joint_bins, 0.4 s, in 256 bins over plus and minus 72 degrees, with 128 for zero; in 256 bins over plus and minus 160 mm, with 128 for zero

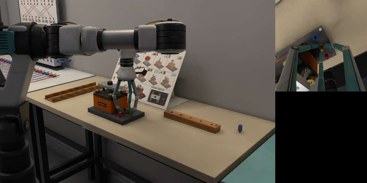R joints 79 109 -87 129 -92 82 32, 244 -427 34, -8 0 -100, -98 20 7, 25, tips 0 -18 199, 17 9 199, -16 9 199. Torso joints 308. Base. Camera -1013 -504 532, 95 2 -31, 2 -100 -1

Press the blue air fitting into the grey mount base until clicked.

131 139 136 124 136 136 112 43 128 126 128 129 129 128 126 129 128 128 128 128 128
